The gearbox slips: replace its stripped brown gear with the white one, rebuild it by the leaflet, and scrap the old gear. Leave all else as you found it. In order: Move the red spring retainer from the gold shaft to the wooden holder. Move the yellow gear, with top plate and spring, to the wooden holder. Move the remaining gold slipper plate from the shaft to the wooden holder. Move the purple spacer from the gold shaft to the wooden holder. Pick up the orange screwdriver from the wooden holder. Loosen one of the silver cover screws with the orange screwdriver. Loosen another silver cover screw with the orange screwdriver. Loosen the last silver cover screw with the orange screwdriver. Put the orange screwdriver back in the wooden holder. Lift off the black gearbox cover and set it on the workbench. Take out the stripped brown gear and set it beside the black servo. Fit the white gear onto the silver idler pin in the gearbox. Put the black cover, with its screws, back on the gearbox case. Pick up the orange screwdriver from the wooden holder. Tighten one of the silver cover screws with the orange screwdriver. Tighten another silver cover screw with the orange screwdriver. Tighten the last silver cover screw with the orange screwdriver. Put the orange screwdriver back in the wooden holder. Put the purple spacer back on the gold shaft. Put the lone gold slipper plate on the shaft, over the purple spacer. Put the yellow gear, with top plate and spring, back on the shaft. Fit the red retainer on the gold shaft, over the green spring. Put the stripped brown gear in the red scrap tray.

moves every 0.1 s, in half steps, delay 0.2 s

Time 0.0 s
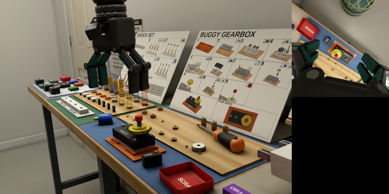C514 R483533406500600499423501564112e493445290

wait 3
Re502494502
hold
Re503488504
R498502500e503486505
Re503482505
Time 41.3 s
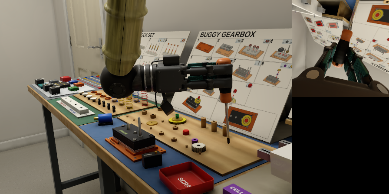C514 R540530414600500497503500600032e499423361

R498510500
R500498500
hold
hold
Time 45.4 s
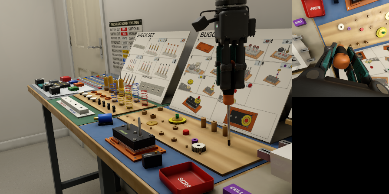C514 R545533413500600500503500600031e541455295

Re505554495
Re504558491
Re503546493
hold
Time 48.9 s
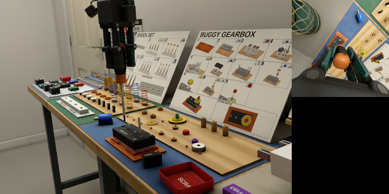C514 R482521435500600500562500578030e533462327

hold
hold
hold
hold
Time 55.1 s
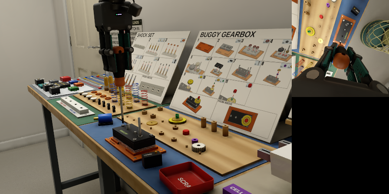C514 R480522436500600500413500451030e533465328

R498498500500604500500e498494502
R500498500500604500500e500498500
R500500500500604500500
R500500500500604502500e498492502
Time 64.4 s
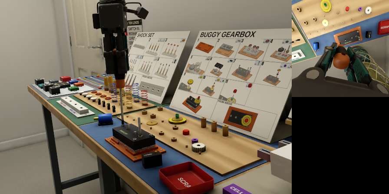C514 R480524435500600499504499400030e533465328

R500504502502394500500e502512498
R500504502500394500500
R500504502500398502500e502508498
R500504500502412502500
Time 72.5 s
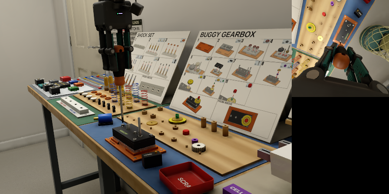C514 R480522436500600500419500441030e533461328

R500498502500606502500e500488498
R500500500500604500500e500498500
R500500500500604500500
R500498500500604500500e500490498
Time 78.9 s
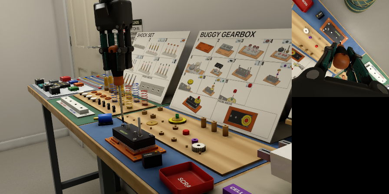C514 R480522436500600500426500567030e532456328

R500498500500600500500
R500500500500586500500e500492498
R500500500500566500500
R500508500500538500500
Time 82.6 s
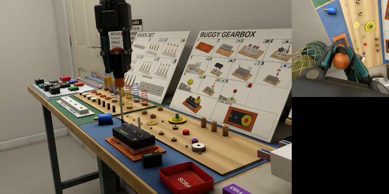C514 R480523435500600500600500492030e533464328

R498492498500582500500e500500500
R498498500500602500500e500496500
R498498500500604500500
R498500500500602500500e500490498
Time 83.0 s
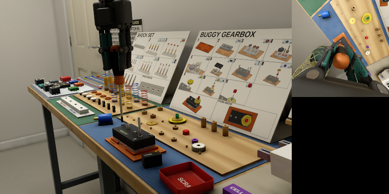C514 R480521435500600500584500446030e533463328

R498498500500602500500e498498502
R498498502500604500500e500498500
R498498502500606500500e498492502
R498502500500604500500e498494502
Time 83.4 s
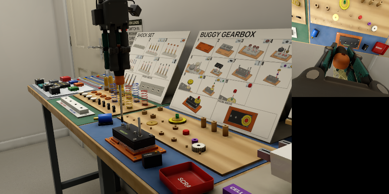C514 R480521436500600500523500403030e533461328

R498500500500604500500e500490498
R500500502500604500500e498494502
R500498502500604500500
R500498502500604500500e500490498
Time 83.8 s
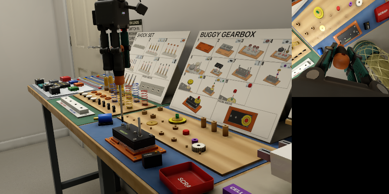C514 R480522436500600500456500410030e533460328

R498498500500604500500e498496502
R500500500500604500500e498496502
R500500500500602500500e500488498
R500500500500604502500e500492498
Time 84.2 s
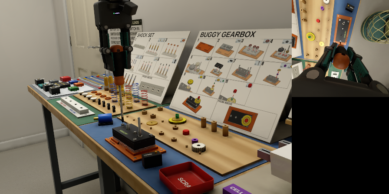C514 R480521436500600500403500476030e532458328

R500498500500604500500e500490498
R502498500500604500500e500492498
R500498500500604500500e500492498
R500498500500604500500
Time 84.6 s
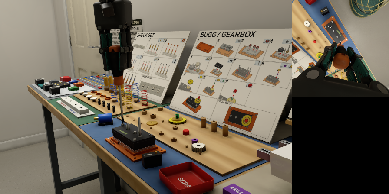C514 R480522436500600500410500543030e532456328

R500500500500604500500e498488500
R500500500500602502500e500492498
R500500500500586502500e501494496
R500500500500566500500
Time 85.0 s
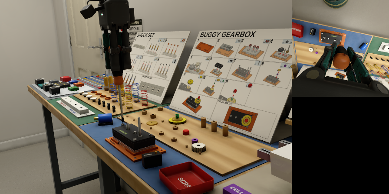C514 R480522436500600500466500594030e532454328

R500508498500536500500
R500512500500512500500e502510500
R500510500
hold
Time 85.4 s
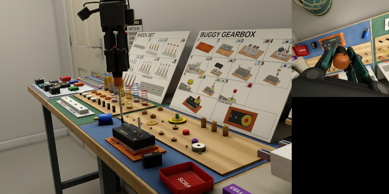C514 R480523436500600500505500600030e532452328

hold
R498504500500458500500e499506504
R498504502500414500500e500510502
R498504502500398500500e502512500
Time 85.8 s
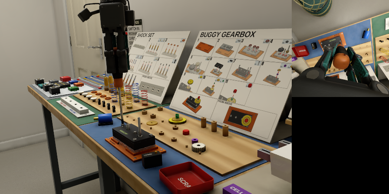C514 R480523436500600500494500600030e532454328

R498504500500396500500e504514497
R498504500502396500500e502514500
R498504500500398500500e502512500
R498504500500396500500e500510502
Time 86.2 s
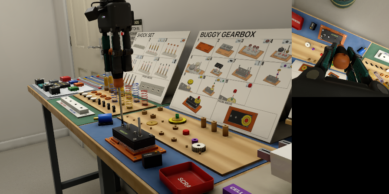C514 R480523436500600500434500575030e532455328

R498504500500396500500e500510502
R498504500502396500500e500512502
R498504500502396500500e500510502
R498504500502396500500e500510502
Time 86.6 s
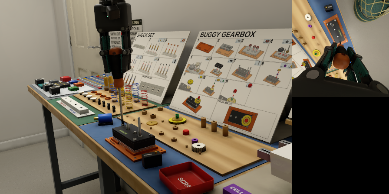C514 R480523436500600500400500498030e532458328

R498504500502396500500e503510495
R500504500502396500500e502508498
R500504498502396500500e502508498
R500504498502398500500e503512495
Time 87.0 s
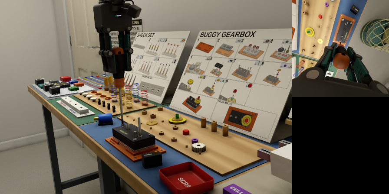C514 R480523436500600499429499430030e532459328

R500504500502398500500
R500504500500396500500e500510502
R500504500502396500500
R500504500502396500500e502508498
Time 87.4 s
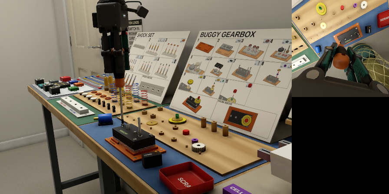C514 R480523436500600499496499400030e533461328

R500504500502396500500e503514495
R500506500502394500500e503514495
R500506500502396500500e502508498
R500504500500396500500e502508498
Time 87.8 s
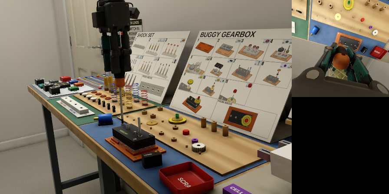C514 R480523435500600500559499420030e533462328

R500504500500396500500e502508498
R502504502500396500500e502508498
R500504502500396500500e502508498
R500498502500424500500
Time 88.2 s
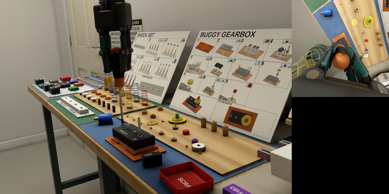C514 R480523435500600500599500483030e533463328

R500490500500464500500
R500486500
hold
hold
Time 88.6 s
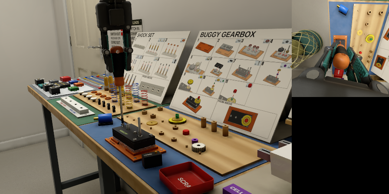C514 R480522435500600500596500527030e533462327

hold
R498494498500528500500e502502498
R497486496500558500500
R499484494500580500500e501488496
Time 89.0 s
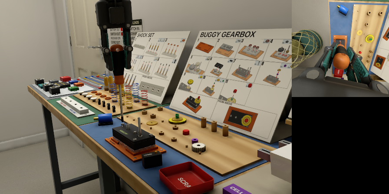C514 R480521435500600500597500525030e533462327

R500484490500594500500e502488491
R501488485500602500500e505490485
R503490483500604500500e505490485
R502492481498602502500e505490485
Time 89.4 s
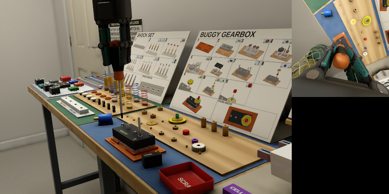C514 R480518434500600500593500463030e533460326

R502496481498602502500e505490485
R503498483500602500500e506490480
R503498483500604500500e505488483
R503498483500604500500e505488483
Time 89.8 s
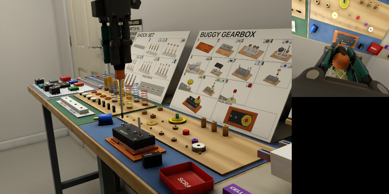C514 R481517429500600500532500405030e535458322

R503498483500602500500e505488483
R503500483498602500500e503492487
R505498483498604500500e505490483
R505498483500602500500e505494483
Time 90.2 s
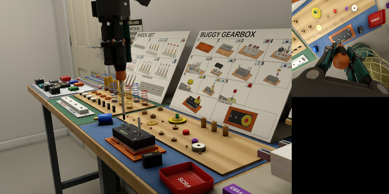C514 R482517426500600500466500406030e536456319

R504500481500602500500e506492478
R506500480498602500500e504488481
R507498482498604500500e504488481
R505498483500602500500e504490481
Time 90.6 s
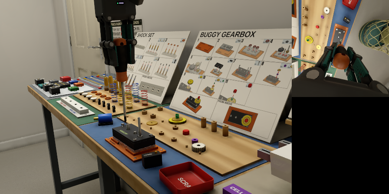C514 R483517422500600500410500457030e537454315

R505500483500602500500e504490481
R506500480500602500500e504488479
R508500480500604500500e504490479
R509500482500602500500e504492479
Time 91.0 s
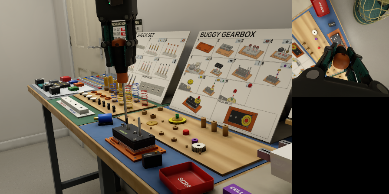C514 R485517418500600500409500541030e538451310

R509504482500604500500e504492479
R509506482498602502500e504492479
R511506483500602502500e502492481
R511506483500602500500e502492481
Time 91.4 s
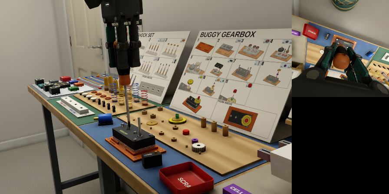C514 R487518414500600500463500593030e539449305

R511508483500604500500e502494481
R509508486500602500500e503494483
R508508488500584500500e502496487
R507506493498562500500e501498494
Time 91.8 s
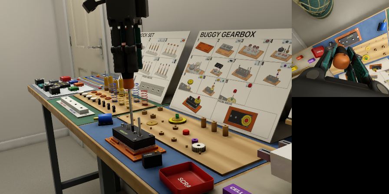C514 R489520411500600500528500596030e539448302

R505502495500536500500
hold
R500500498
R500500500
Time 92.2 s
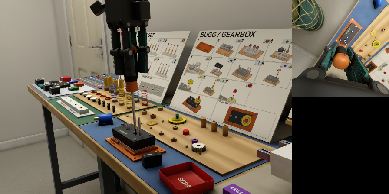C514 R491521409500600500563500578030e539448300

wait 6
R498498500
hold
hold
R495506503
R491512508
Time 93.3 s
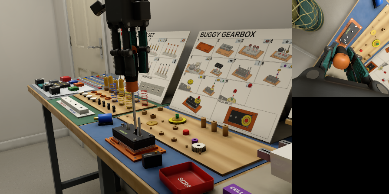C514 R491521409500600500563500578030e539448300

R491518506
R496518503500496500500
R500512500500476500500
R500508500500450500500e502516502
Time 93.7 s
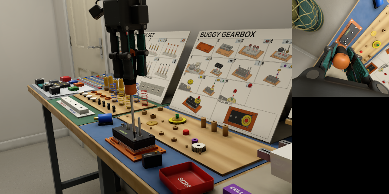C514 R489523410500600500563500578030e539448302

R500508502500424500500e502518502
R500508502498404500500e502514502
R500508502500396500500e502510500
R498508500500394500500e501512504
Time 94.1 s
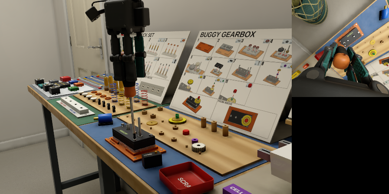C514 R489524410500600500533500594030e539450302

R498508502500394500500e502514502
R498508502500394500500e502514502
R500508502502404500500e500512502
R500506500502442500500e502510498
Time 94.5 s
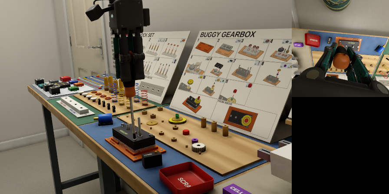C514 R489524410500600499449500586030e540452303

hold
hold
R500506500500492500500
R498506500500456500500
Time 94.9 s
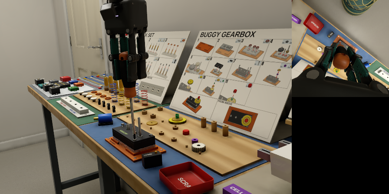C514 R489524410500600500422500563030e540453302

R498504498502418500500e502510498
R498504498502400500500
R500504498500396500500e502510498
R500504500500396500500e502516500
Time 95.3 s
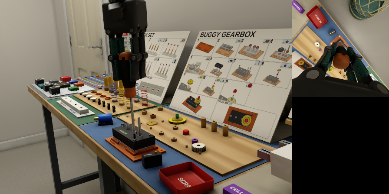C514 R489524410500600500404500527030e540454302

R500504500500394500500
R500504500500396500500e500510502
R500504500500396500500
R500504500500394500500e503512495
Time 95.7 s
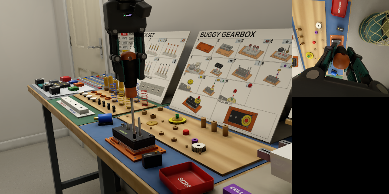C514 R489524410500600500413500452030e540456302

R500504500500396500500
R500504500500396500500e503512495
R500504500500394500500
R500504500500394502500e502510498
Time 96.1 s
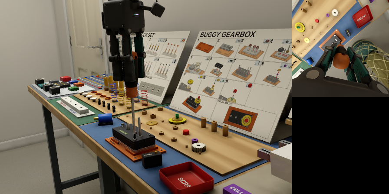C514 R489524410500600499462500407030e540456302

R500504500502396502500e503512493
R500504500502396502500e503512493
R500504500500396500500e502510498
R500504502500394500500e503512495
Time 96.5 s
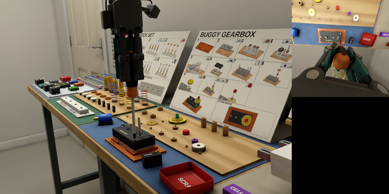C514 R489524410500600500547499412030e541458302

R500504500500396502500
R500504500500410502500e502510498
R498504500500434500500
R498498500500462500500
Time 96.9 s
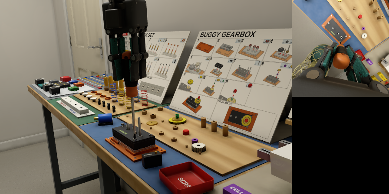C514 R489524410500600500595500469030e541460302

R498490500500484502500
R500486500500522502500e500498498
R500490500500568502500e500496498
R498498500500596500500e498494502
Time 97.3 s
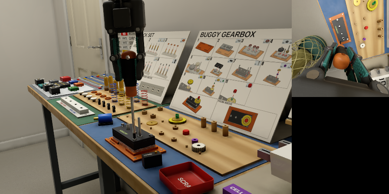C514 R489523410500600500600500492030e541459302

R498498500500604500500e498494502
R498498500500604500500
R500498500500604500500e500490498
R498498500500604500500e498496502
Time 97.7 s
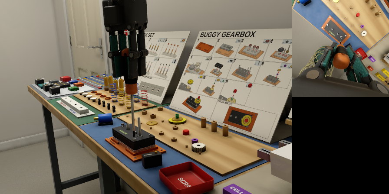C514 R489522410500600500577500436030e541459301

R498500500498604500500
R498500500498602500500e498490502
R500500500500604500500e498496502
R500498500500604500500e501496496
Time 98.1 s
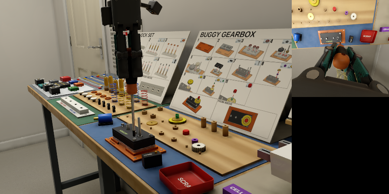C514 R489522410500600500510500400030e540456302

R500498500500604500500e500492498
R498500500500606500500e498488500
R498500500500604500500e497492505
R498498500500604500500e497492505
